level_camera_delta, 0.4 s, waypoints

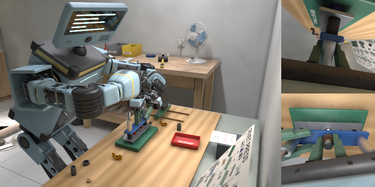R -16 485 986, 0 100 0, -21 0 -98, 24. L 7 484 1029, -40 46 -79, 89 -2 -46, 29. Base. Camera 1390, 0 33 94, 100 1 0

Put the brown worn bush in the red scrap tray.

R502489499500549499476 L499522502505500498500 B500500500
